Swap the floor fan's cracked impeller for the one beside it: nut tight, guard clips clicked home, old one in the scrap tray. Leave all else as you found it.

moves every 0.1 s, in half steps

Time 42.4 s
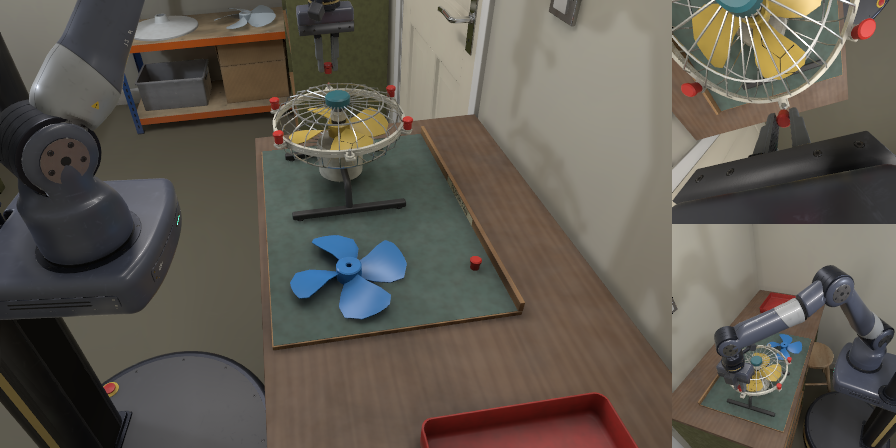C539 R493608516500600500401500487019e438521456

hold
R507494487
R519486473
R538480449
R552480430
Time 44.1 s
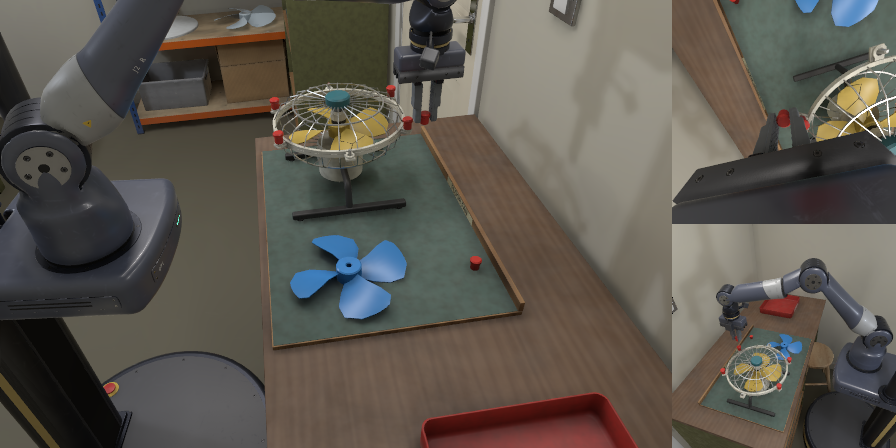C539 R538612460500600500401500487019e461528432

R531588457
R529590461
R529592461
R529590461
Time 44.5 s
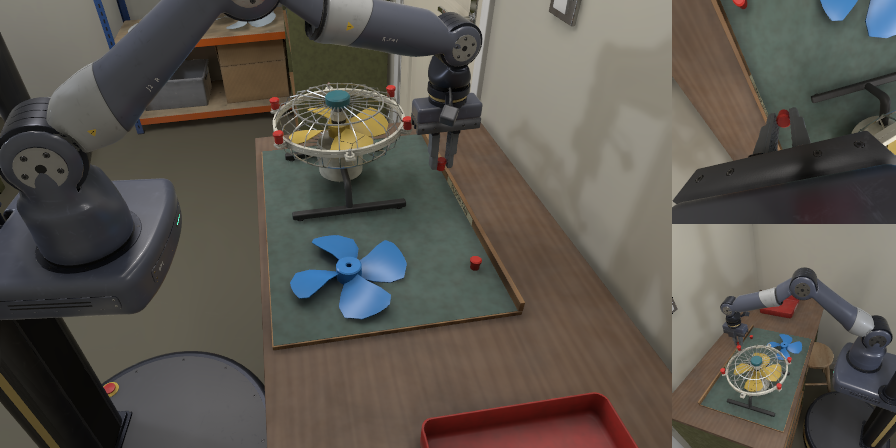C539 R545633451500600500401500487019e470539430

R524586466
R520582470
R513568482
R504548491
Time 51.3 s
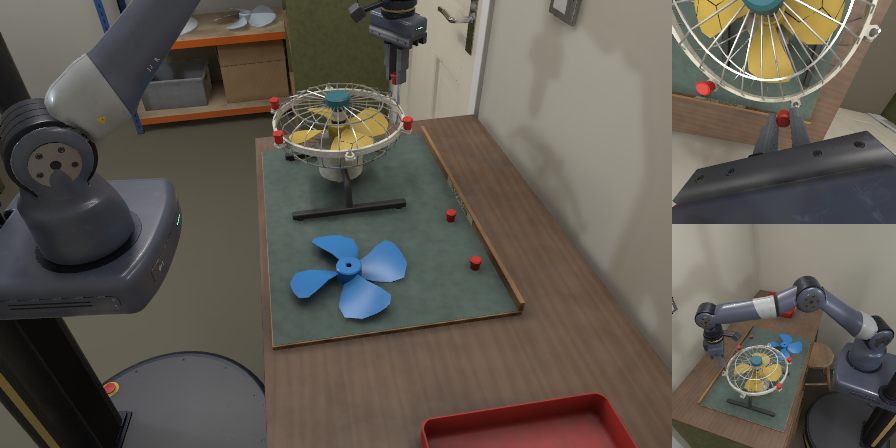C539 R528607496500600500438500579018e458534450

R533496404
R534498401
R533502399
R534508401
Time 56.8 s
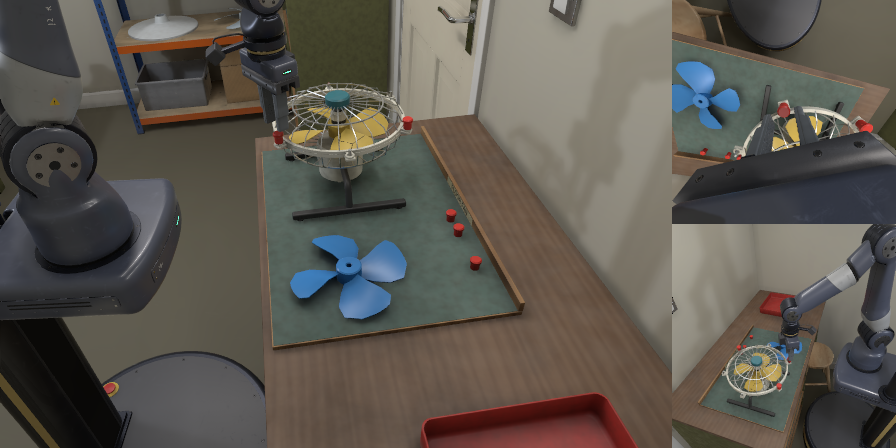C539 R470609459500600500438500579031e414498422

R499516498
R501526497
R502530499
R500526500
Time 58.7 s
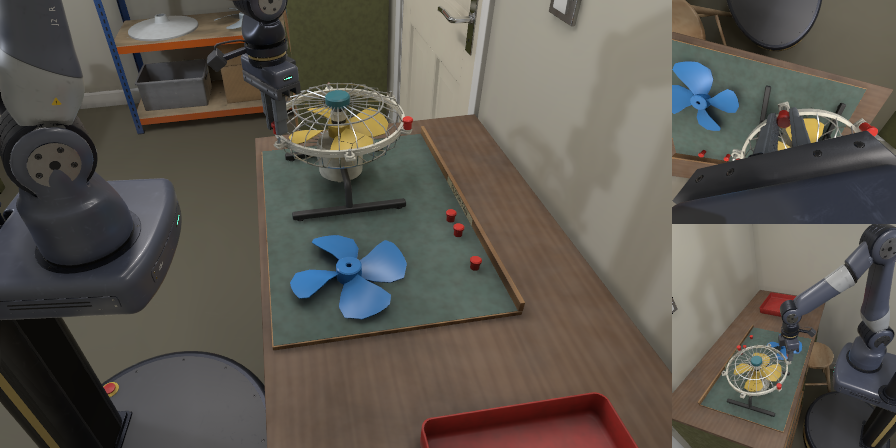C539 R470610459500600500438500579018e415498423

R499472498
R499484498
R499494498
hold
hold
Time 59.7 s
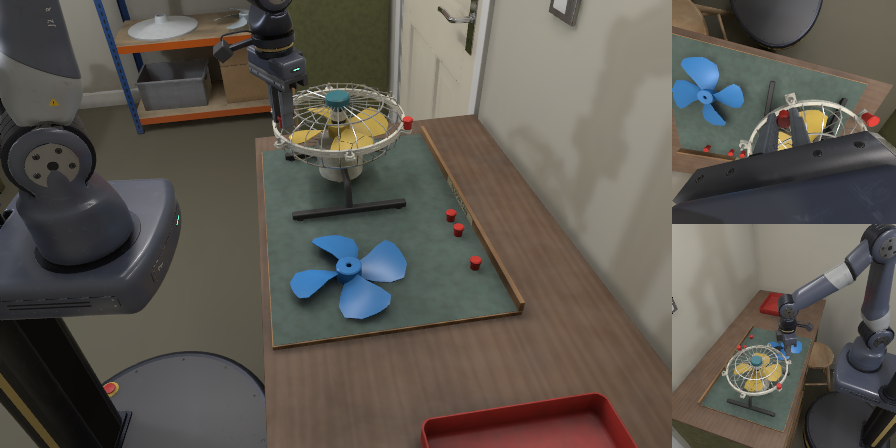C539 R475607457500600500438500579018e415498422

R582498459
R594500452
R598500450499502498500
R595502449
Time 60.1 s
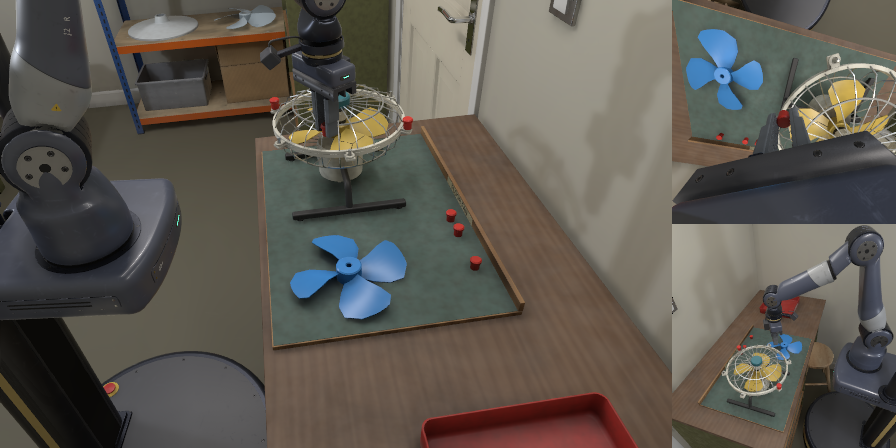C539 R495607447499600500439500579018e427501422

R593508450
R592524451
R587542456
R577560461
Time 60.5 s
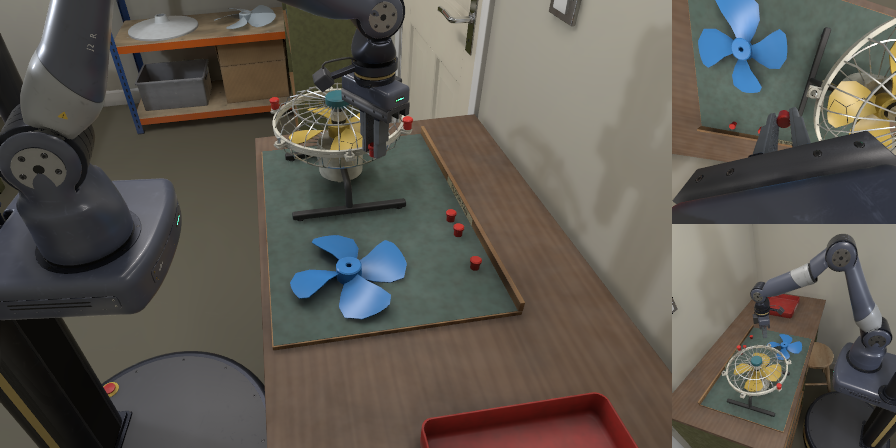C539 R515614437499600500439500579018e442509421

R569574464
R566580466
R562580468
R562580468
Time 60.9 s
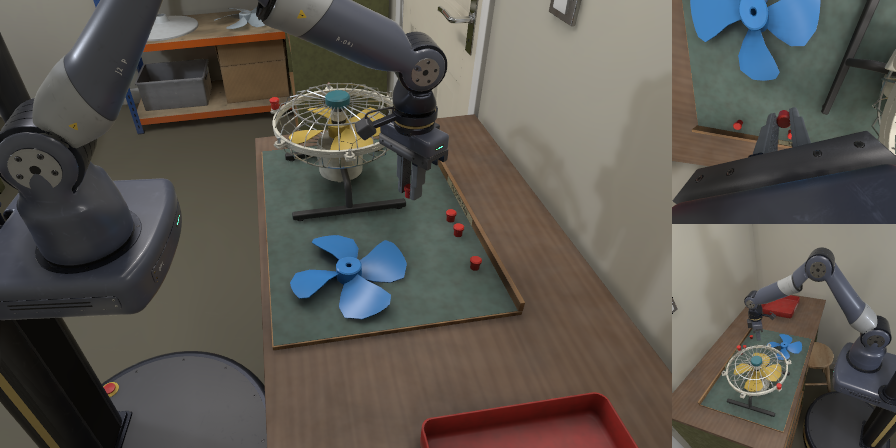C539 R529632430499600500439500579018e459522419

R562580468
R559580470
R550576474
R531564485
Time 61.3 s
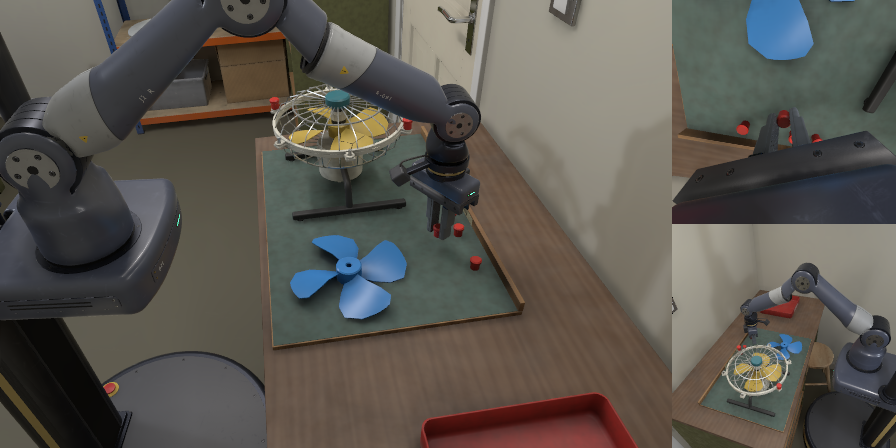C539 R541649424499600500439500579018e472538417

R512548493
R503532496
R499522498
R500510500
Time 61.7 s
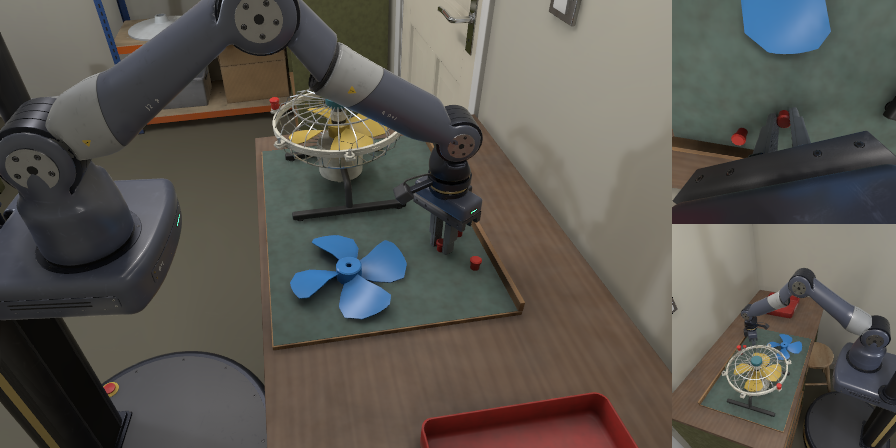C539 R542655424500600500439500579018e475544417

R498504501
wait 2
R498502501
R498500501500500500513
hold
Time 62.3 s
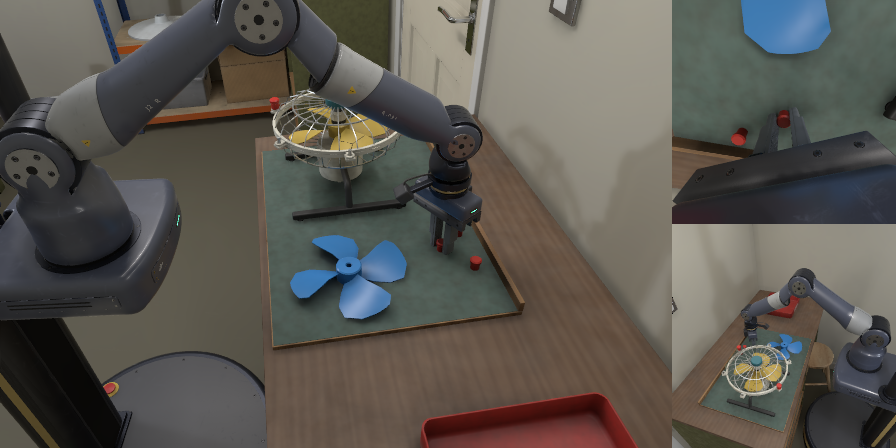C539 R542655424500600500439500579023e475544417

hold
hold
R497494499
R497482499
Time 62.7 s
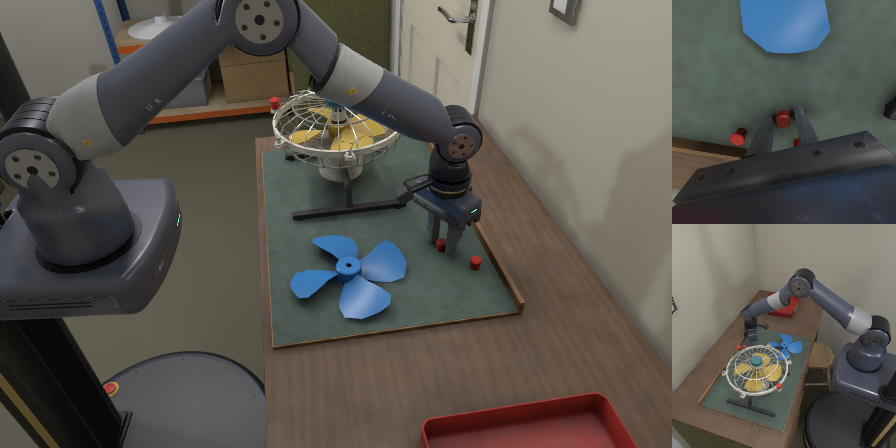C539 R542655424500600500439500579031e475544417

R497466499500502500500
R495440507500506500500
R493422520500514500500
R487422535500524500500
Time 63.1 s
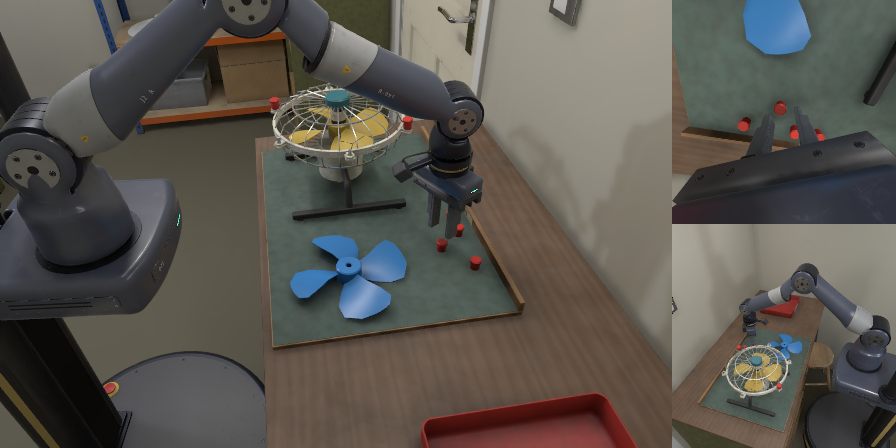C539 R542644426500600500443500582031e471537418

R484432546500532500500
R484438550500534500500
R485438552500536500500
R485436552503536501500
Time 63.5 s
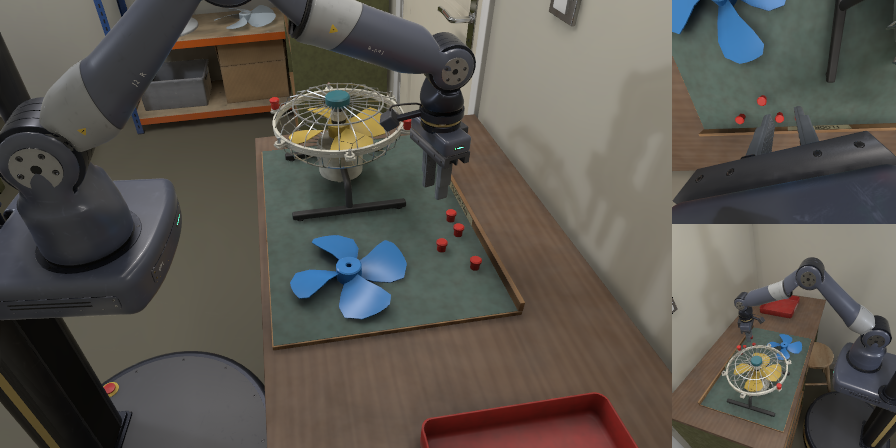C539 R539630436500600499465501594031e465530423

R484436553503536501500
R483438551500536500500
R483438551500536500500
R485442552500534500500
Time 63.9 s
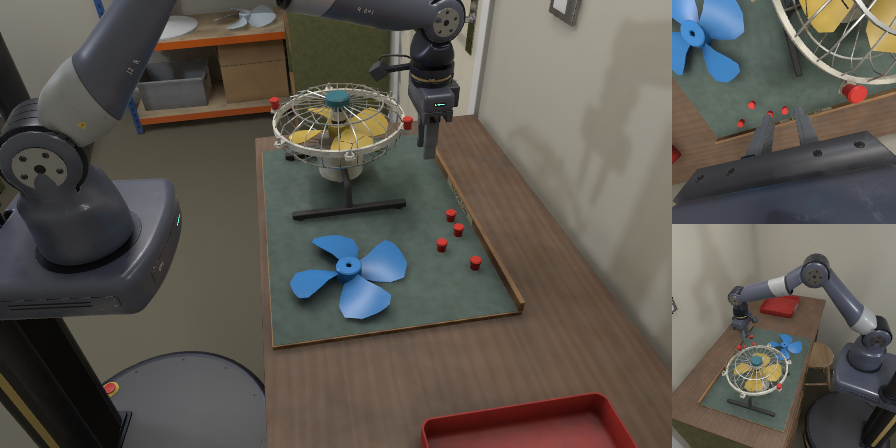C539 R536617448500600500492500600031e460525427

R484450550500534500500
R484464550501536502500
R484478550503536501500
R484492550502534499500
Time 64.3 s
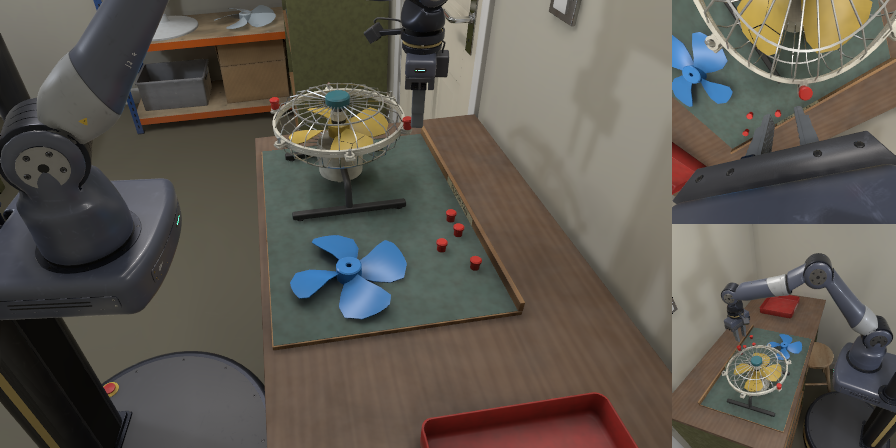C539 R533609459500600500518500598031e457523432

R484496546500532500500
R487500535500526500500
R492500523500516500500
R496500509500508500500
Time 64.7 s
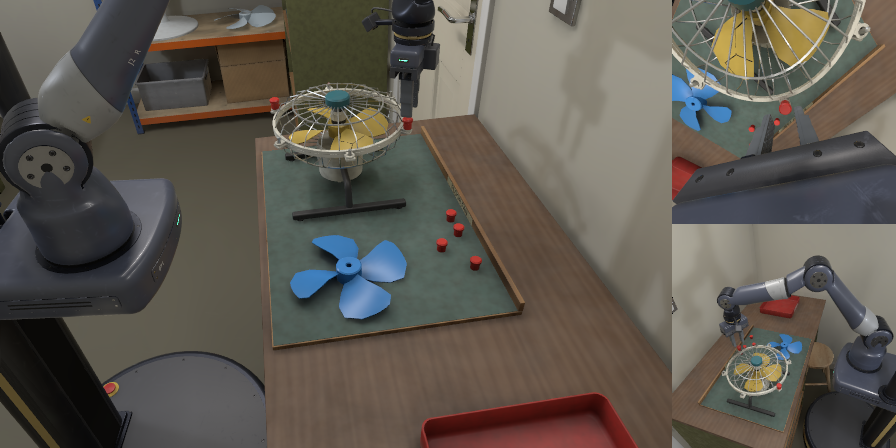C539 R531609467500600500536500593031e456524435

hold
R498498497
hold
hold
hold
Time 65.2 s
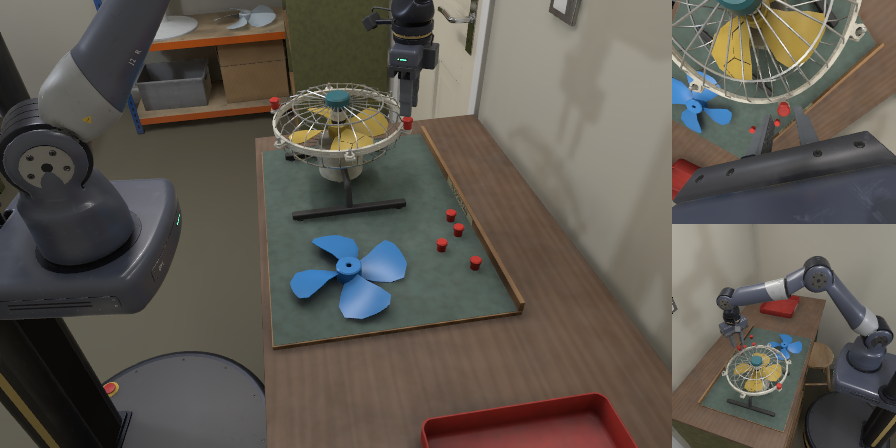C539 R530609468500600499538501593031e456524436

R499506498
R499516498
R498528497
R498532497
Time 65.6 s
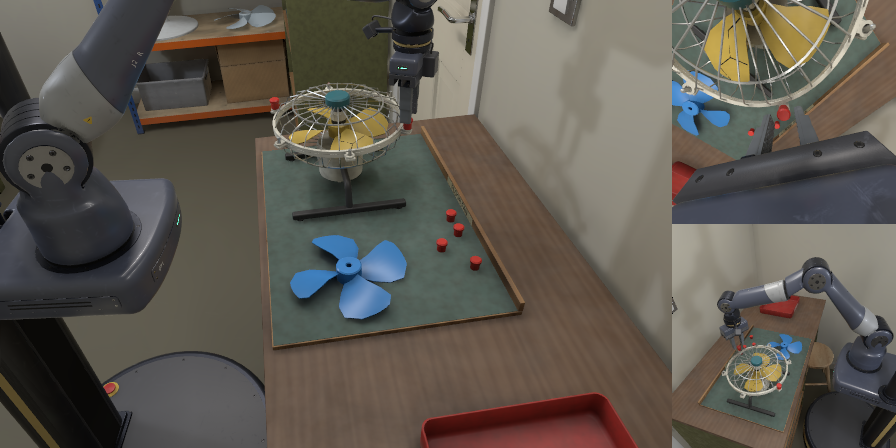C539 R531613468500600499538501593031e457525436

R499526498
R497514499
R497506499
hold
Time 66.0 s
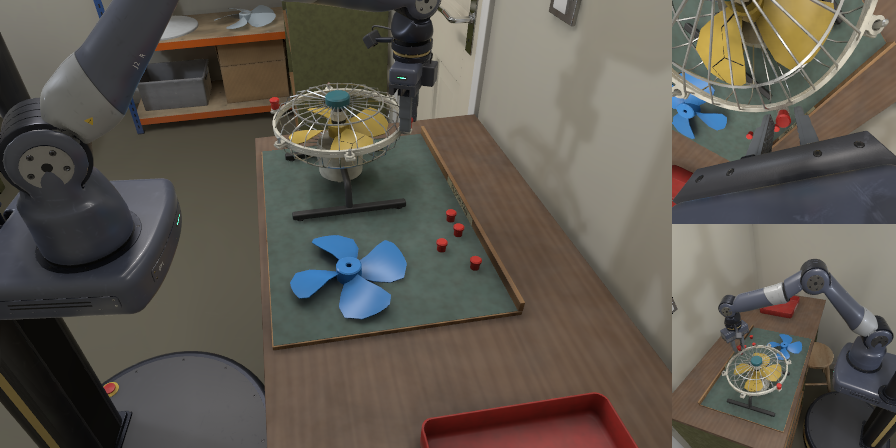C539 R531617468500600499538501593031e458526436

R498498497
R498498497500500500469
hold
hold
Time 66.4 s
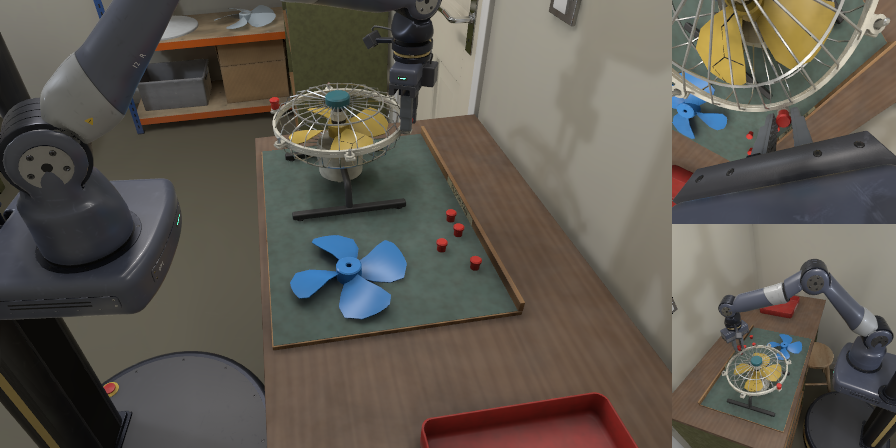C539 R531617468500600499538501593019e458526436

hold
hold
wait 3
R497472499
R497450499
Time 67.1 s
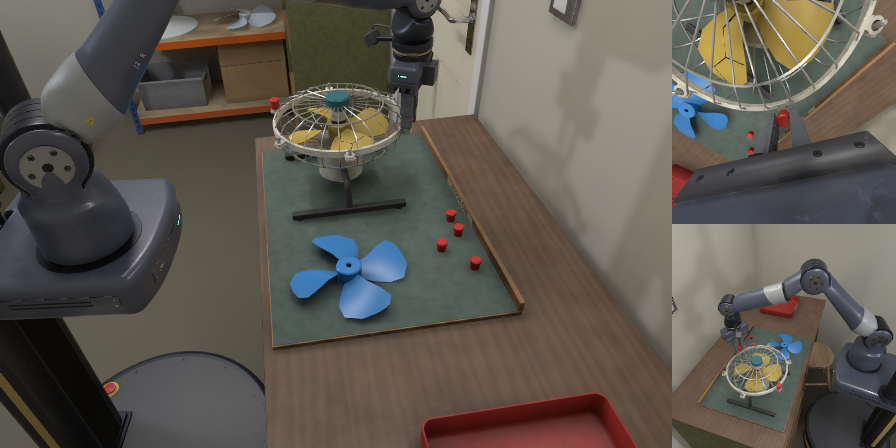C539 R531614468500600499538501593019e458526436

R496444497502500499500
R498470497
R499486498
hold
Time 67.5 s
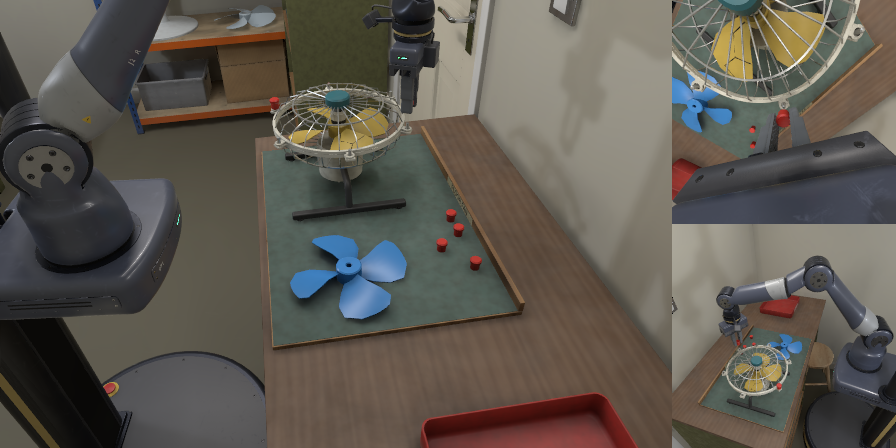C539 R530608468500600500538500593018e456523435

hold
hold
R505496484
R513496470
R522508453
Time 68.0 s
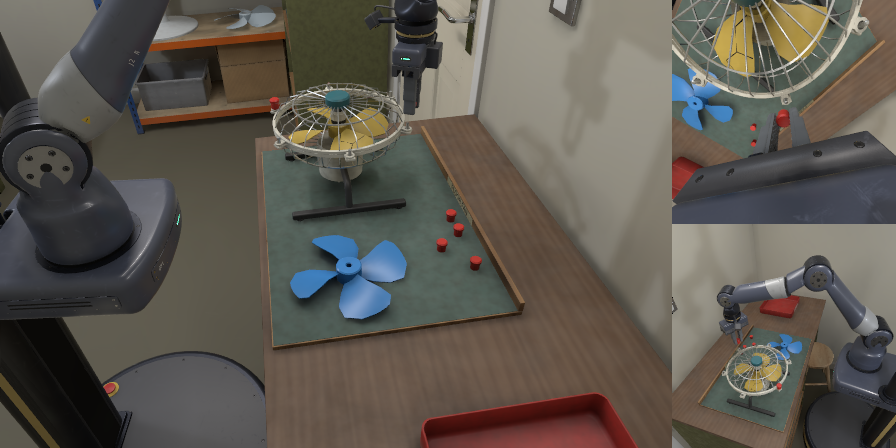C539 R532608465500600500538500593018e457524434

R527524441
R531544432
R533558429
R533568429
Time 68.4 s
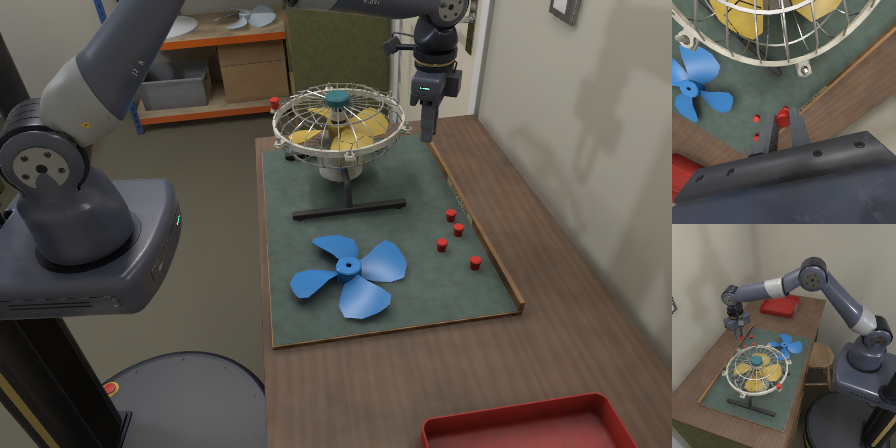C539 R539617451499600500538500593018e462528429

R533568431
R533570431
R533570431
R533570431
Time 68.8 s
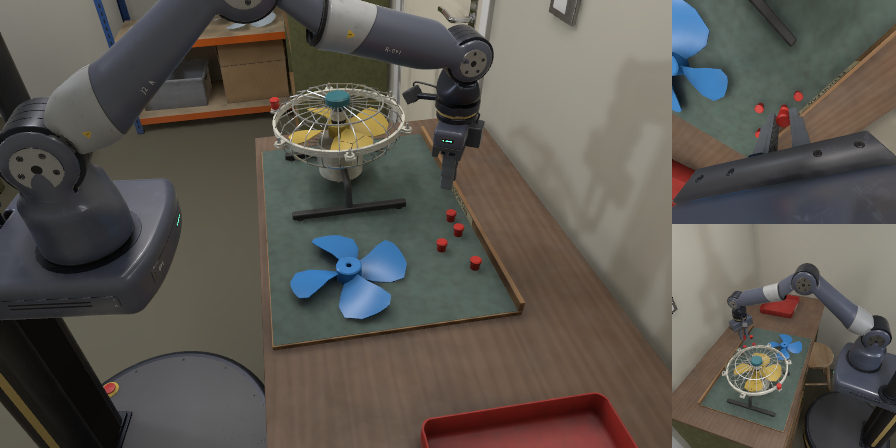C539 R546632437499600500538500593018e471537423

R531570432
R529568440
R524566452
R514558472499502498500
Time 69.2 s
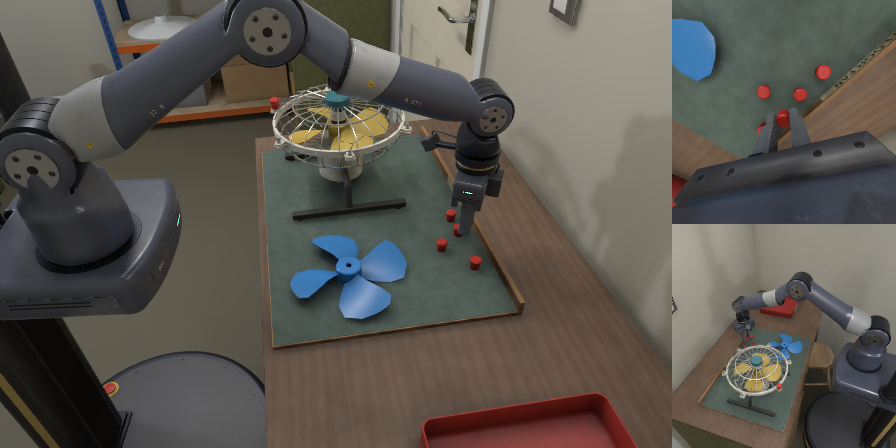C539 R553648424499600500538500593018e478549417

R504544486
R498530497
R497520499
R498508501
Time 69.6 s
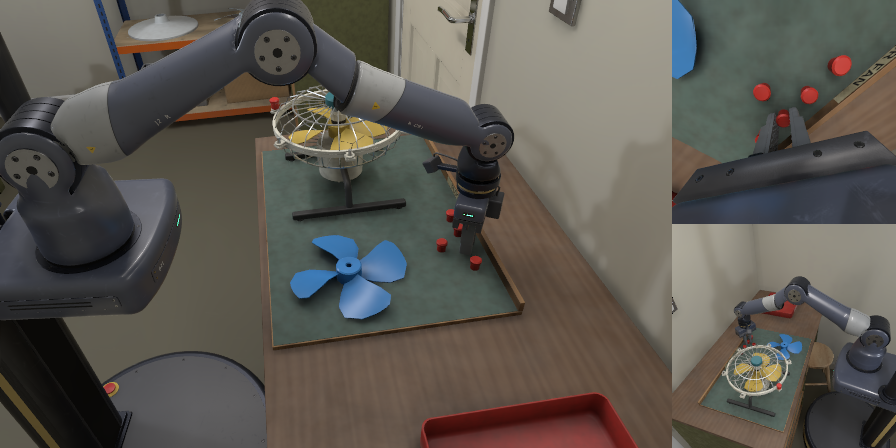C539 R553655423500600500538500592018e480554416

hold
hold
R498500501500500500513
hold
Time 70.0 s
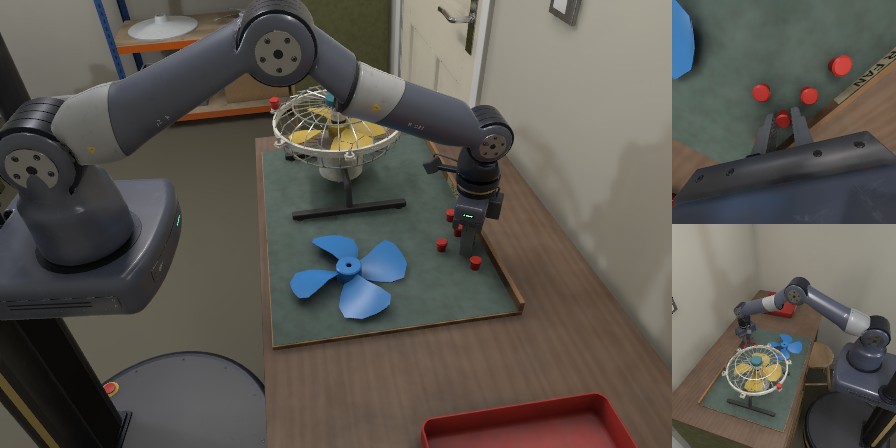C539 R553656423500600500538500592027e480554416

R499498498
hold
hold
hold
R497490499
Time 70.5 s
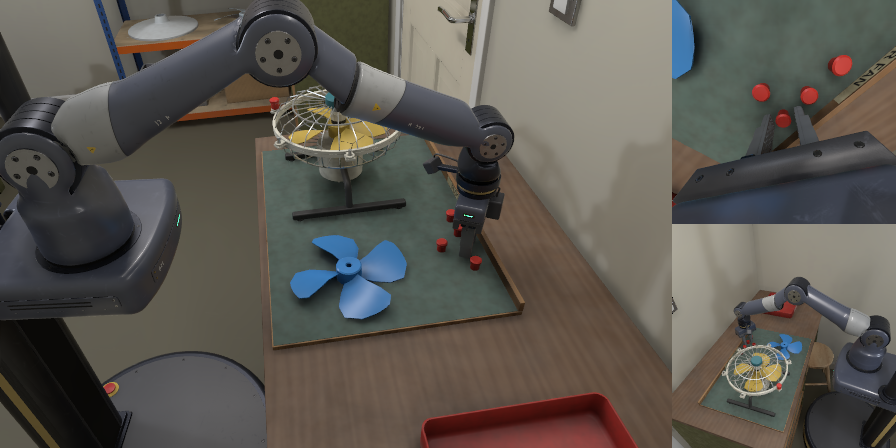C539 R554656423500600500538500592031e480554416

R497474499
R491452505
R480430513
R466420526
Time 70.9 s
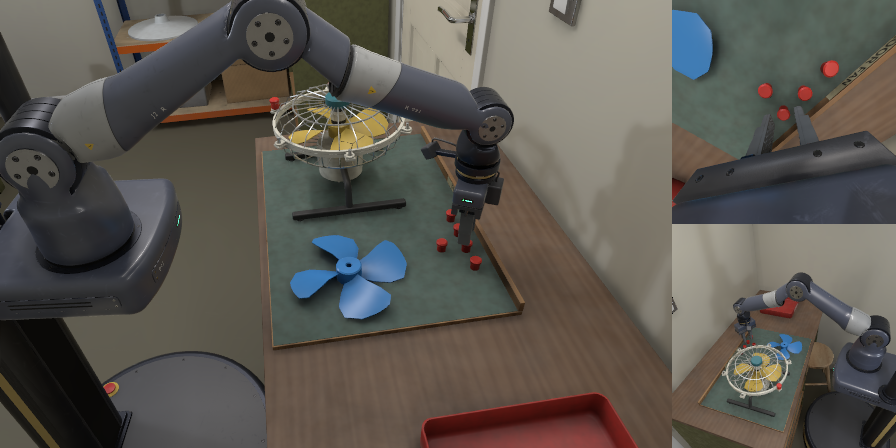C539 R552646424500600500538500592031e477547417

R451422539
R440428548
R436430550
R436432550
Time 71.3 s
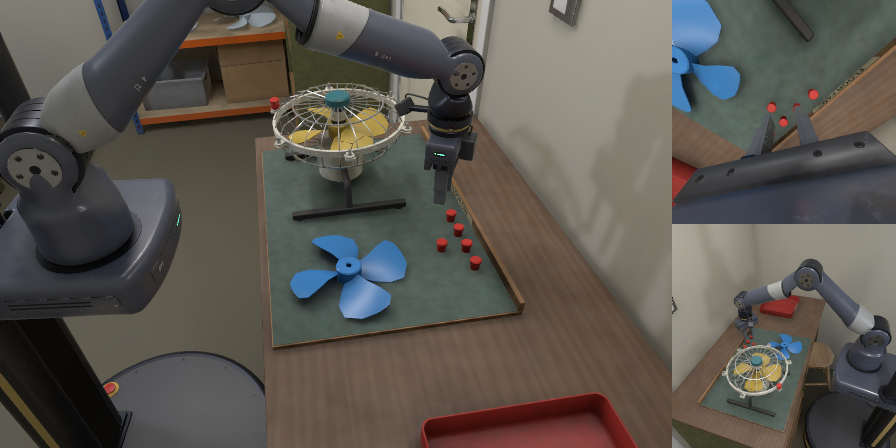C539 R540631434500600500538500592031e466531421

R435432548
R433432549
R434434551
R434438553
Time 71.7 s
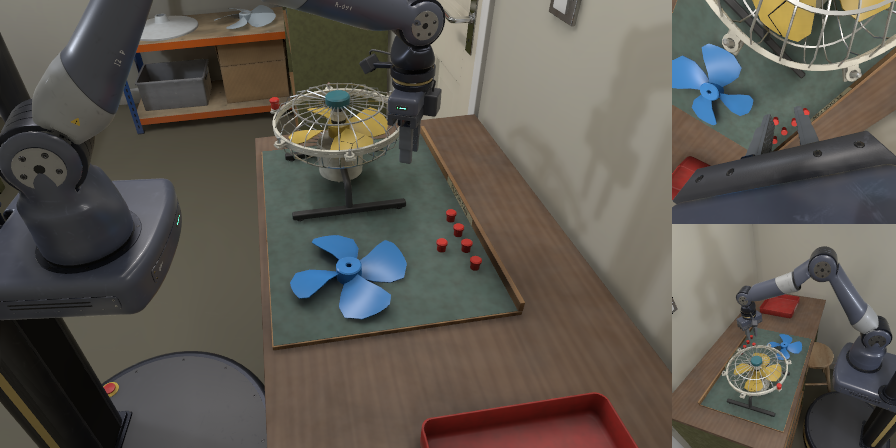C539 R527616445500600499538500592031e453518425

R429446553501498502500
R426454555
R425460558
R422466562
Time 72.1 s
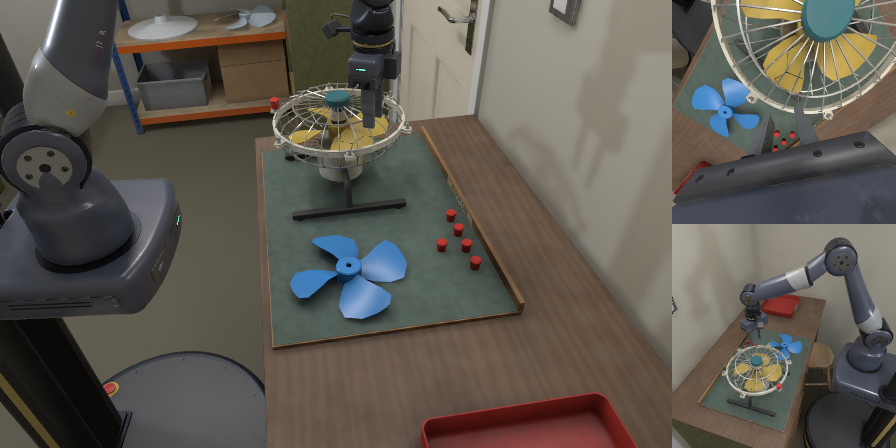C539 R511606457500600500537500593031e440509428

R421474563
R419482564
R421488563
R419496564
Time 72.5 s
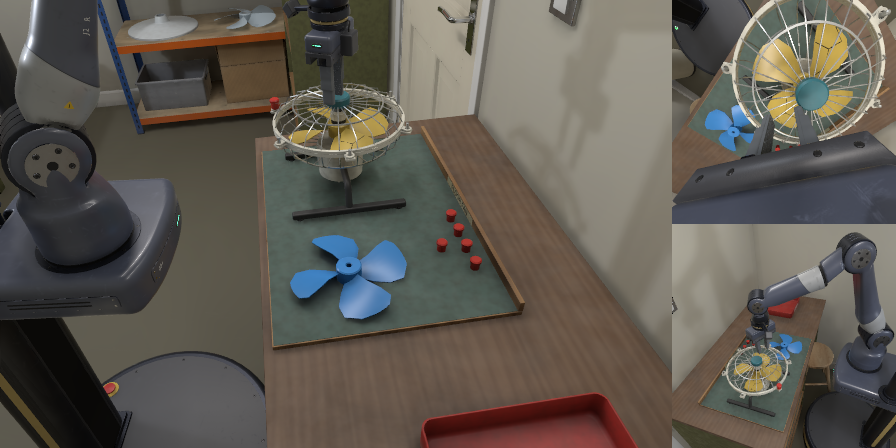C539 R494602471500600499537500593031e429504431

R418504562
R420512561
R421522563
R428524556
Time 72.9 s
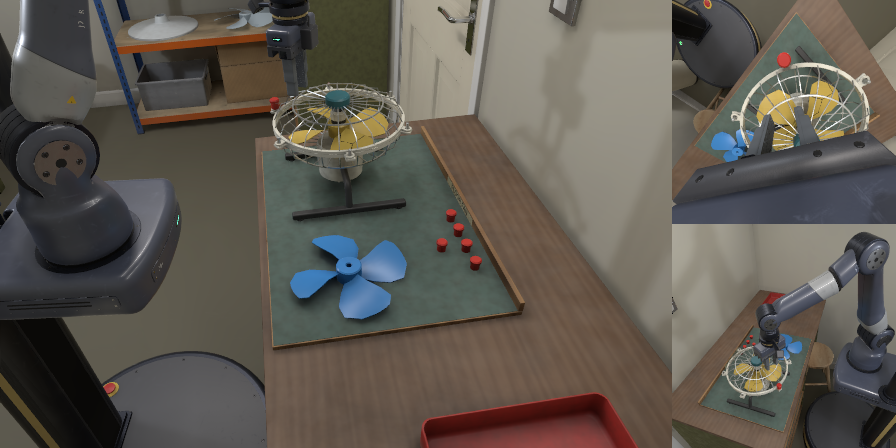C539 R477604485500600499537501593031e422503435

R436522550
R452518536
R469512522
R484506512
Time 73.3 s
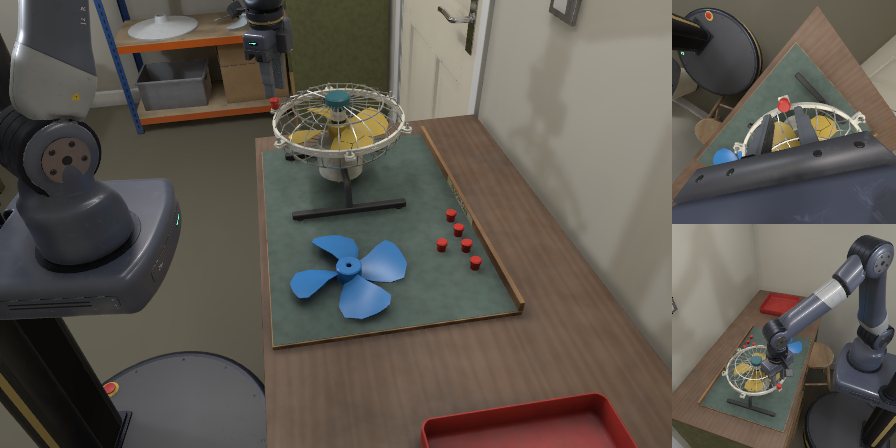C539 R466609494500600499537501593031e420503439

R493502504
hold
hold
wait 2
R499506498
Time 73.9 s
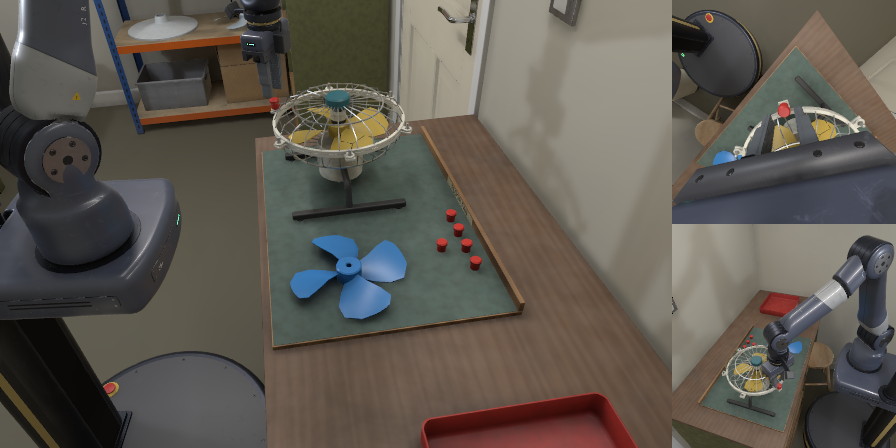C539 R465609494500600500537500593031e420503439

R501516497
R501526497
R501530497
R499524498
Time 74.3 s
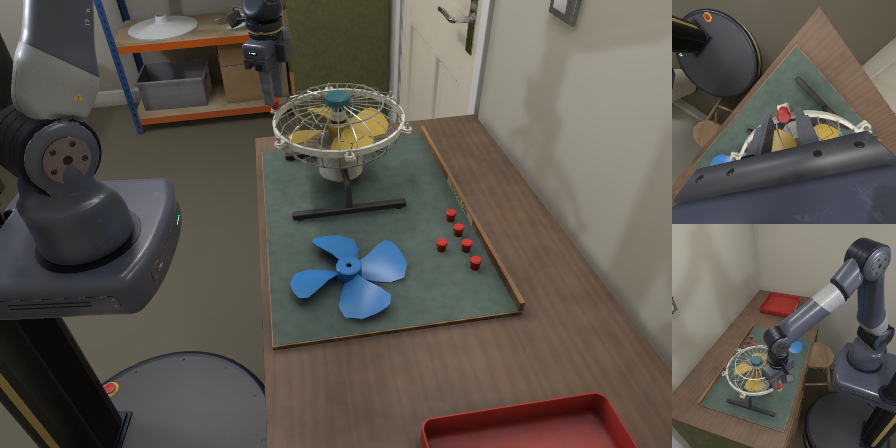C539 R465614494500600500537500593031e421505441

R498516497
hold
hold
hold
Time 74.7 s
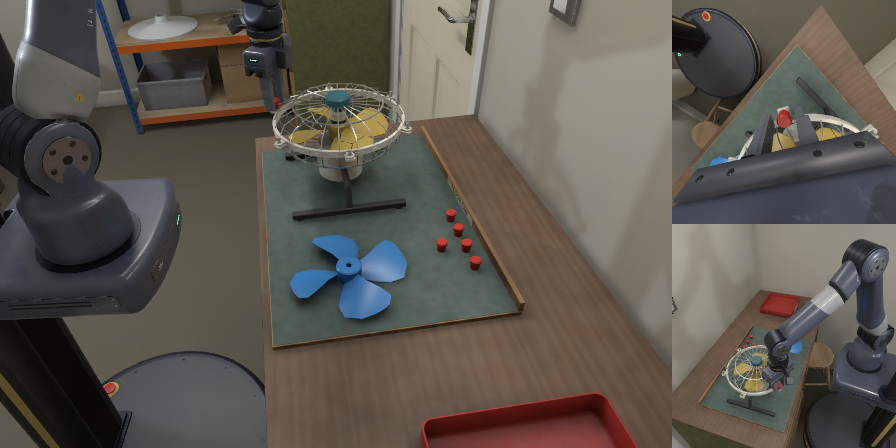C539 R465616494500600500537500593031e422505442

R499498498502500499469
hold
R501500497500500500500
hold
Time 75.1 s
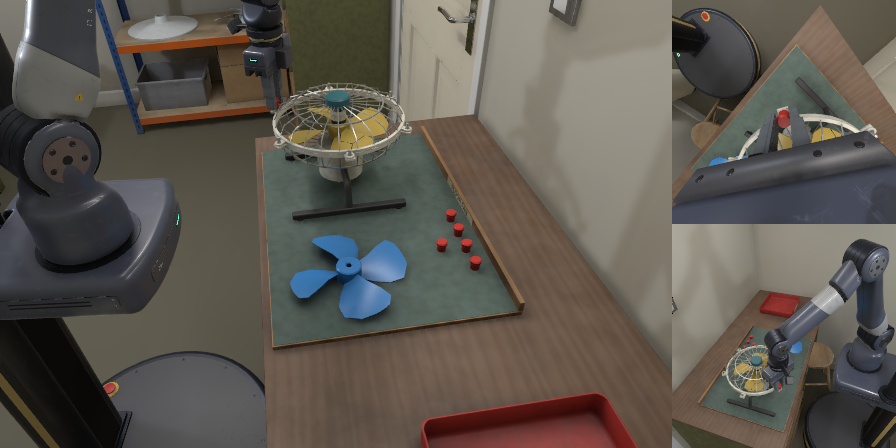C539 R465616494500600500537500593019e422505442

hold
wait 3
R501476497
R499454498
R499450498
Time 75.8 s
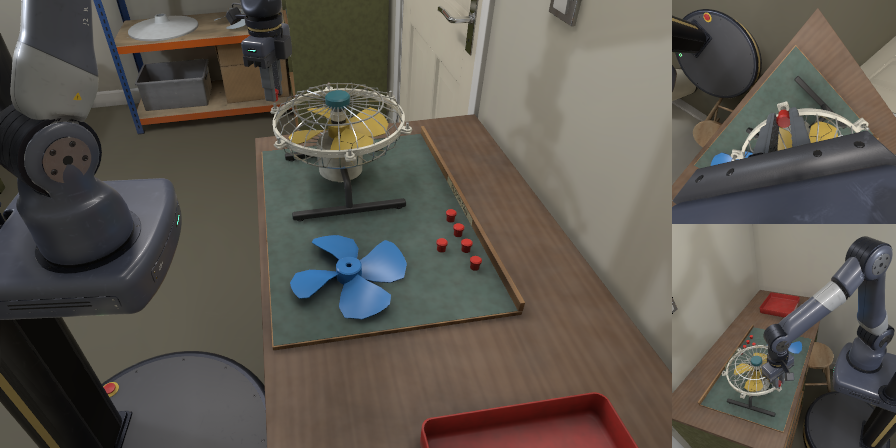C539 R465610494500600500537500593018e420504440

R499470498
R499484498
hold
hold
hold
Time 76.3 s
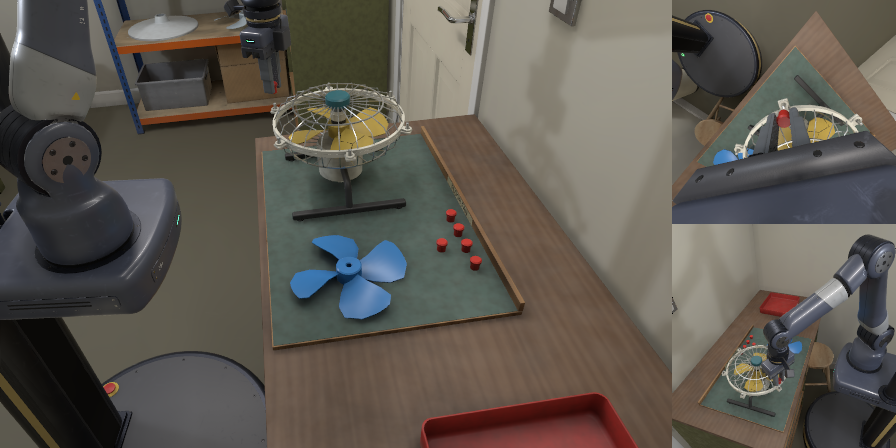C539 R465607494500600500537500593018e419503438

R511494487
R528486475
R550478458
R569474443
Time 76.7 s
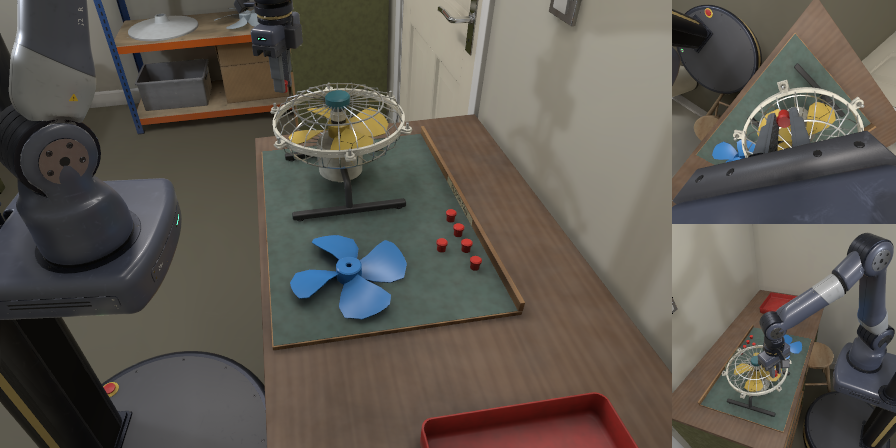C539 R473604488500600500537500593018e420503436

R579474433
R583478431
R583488431
R583496431
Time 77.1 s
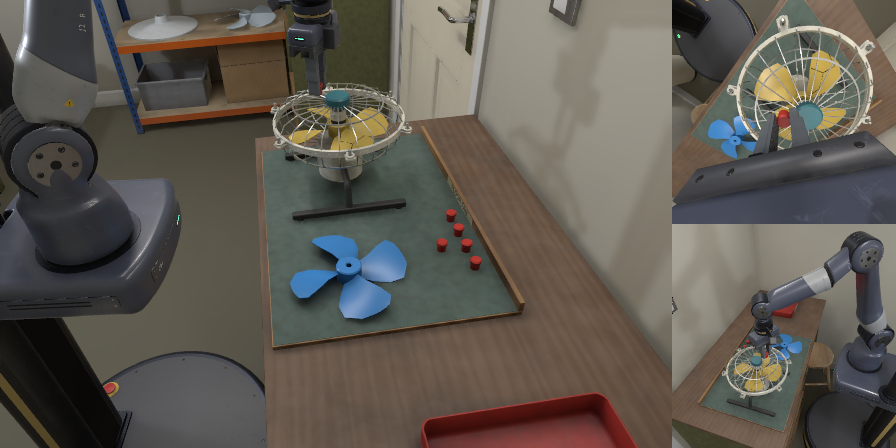C539 R491601474500600500537500593018e427503431

R583506431
R584512433
R582520434
R580528434
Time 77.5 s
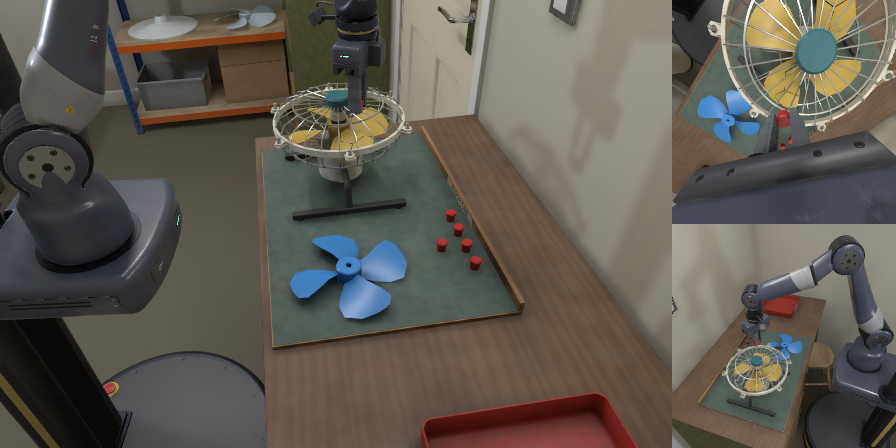C539 R509604459499600500537500593018e438508429

R578538435
R573548438
R568560441
R563568449
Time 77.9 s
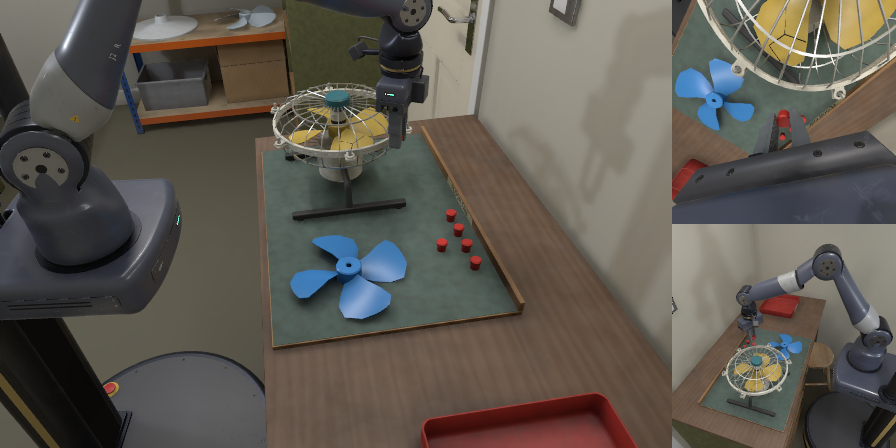C539 R525616447499600500537500593018e451516426

R558574452
R556578453499502498500
R553582455
R547584462
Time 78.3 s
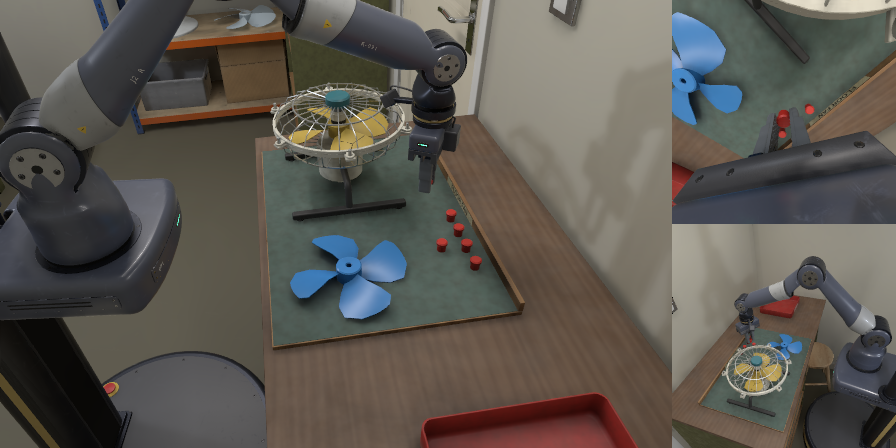C539 R537634437499600500538500592018e465529423

R531588473
R514588488
R503572496
R499552498
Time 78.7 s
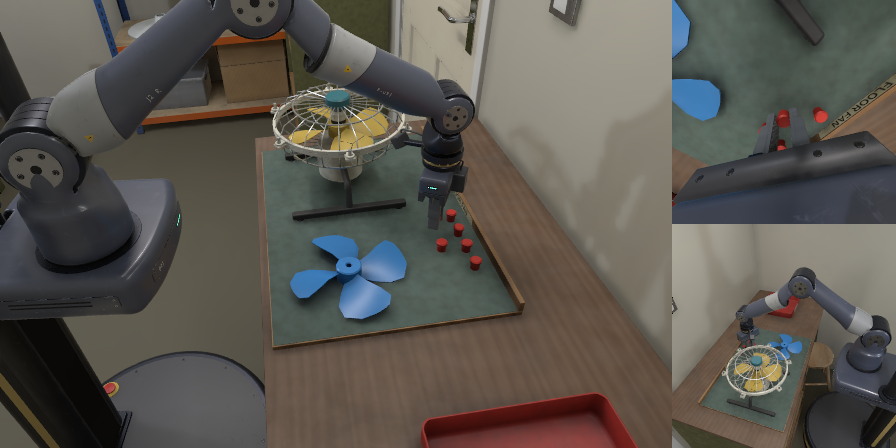C539 R541651435500600500538500592018e473541423

R497534499
R497522499
hold
hold
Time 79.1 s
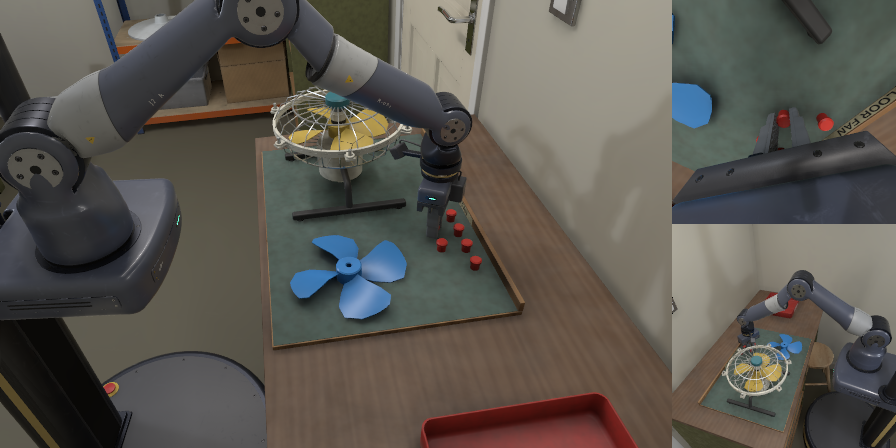C539 R540655435500600500538500592018e474544423

R498500501500500500513
hold
hold
R499494498
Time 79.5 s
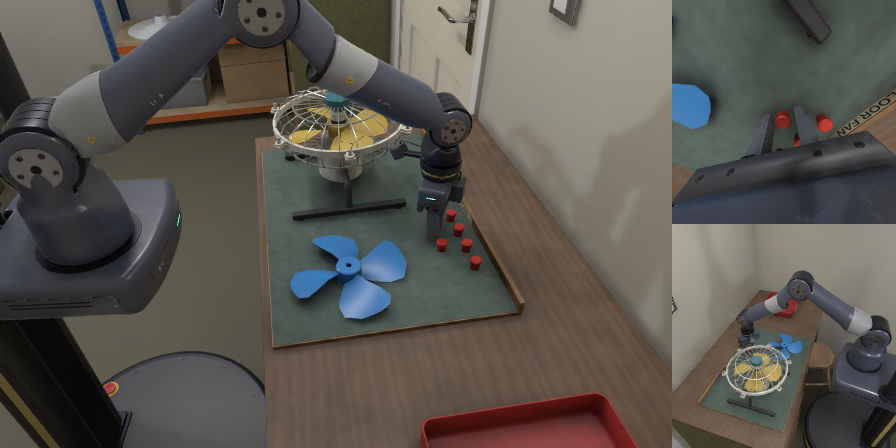C539 R541655435500600500538500592031e474544423

R498480497
R496462497
R497434499
R495412503500500500531
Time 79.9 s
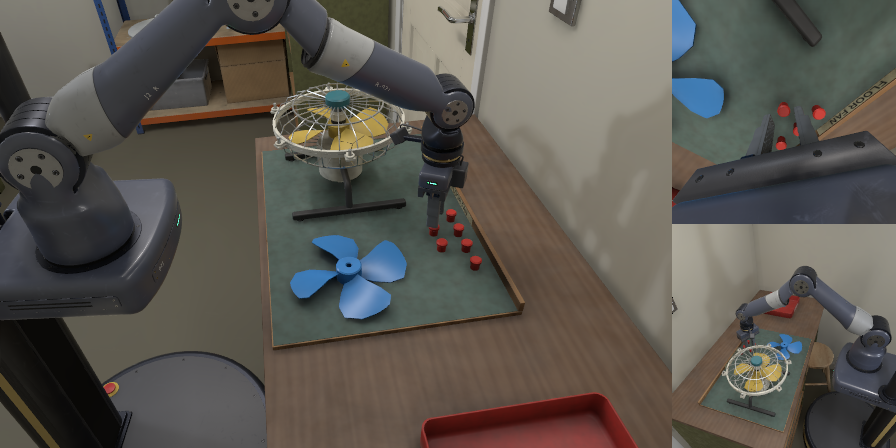C539 R541645435500600500538500592033e472539423

R482404517
R469406531
R460412539
R454414544
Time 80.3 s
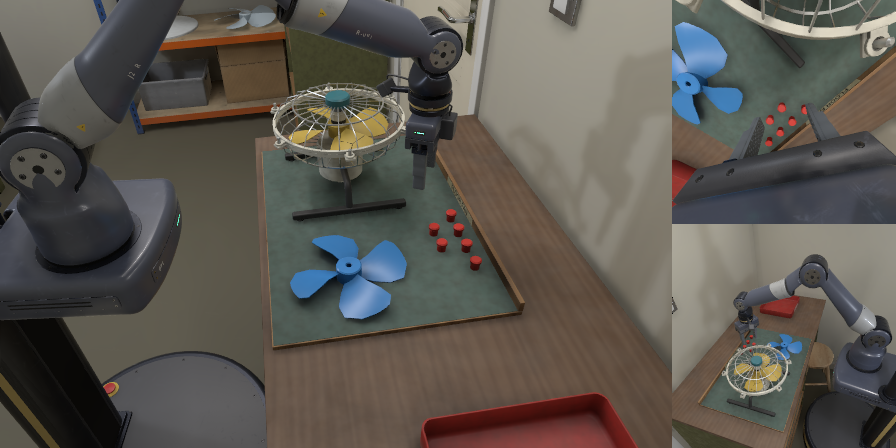C539 R534625442500600500538500592062e462527424

R451418548
R450422551
R446428555
R442438560
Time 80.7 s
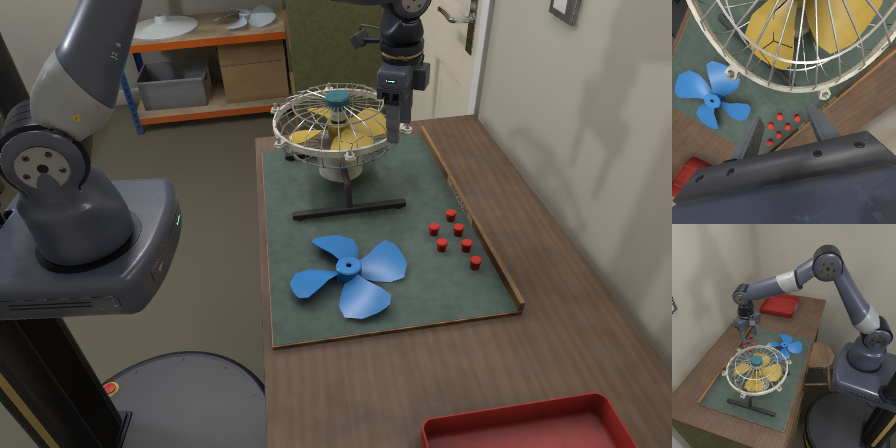C539 R523609454500600499538500592062e451516428

R436452566
R432464570503498501500
R429474574
R429480574
